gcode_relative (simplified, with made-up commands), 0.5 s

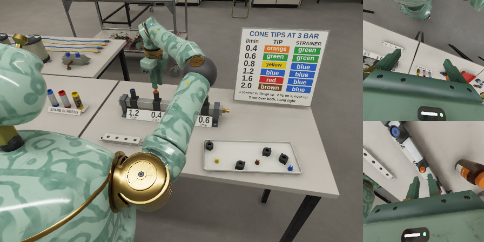R 599 -186 165, 0 1 -100, 87 -49 0, 22. L 291 167 372, 1 0 -100, 0 100 0, 110. Base. Camera -195 -344 674, 75 6 -66, 5 -100 -4

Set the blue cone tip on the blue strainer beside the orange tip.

T1 G91 G1 X-61.9 Y-106.1 Z-3.2 A-0.2 B0.6 C-9.8 S22.0
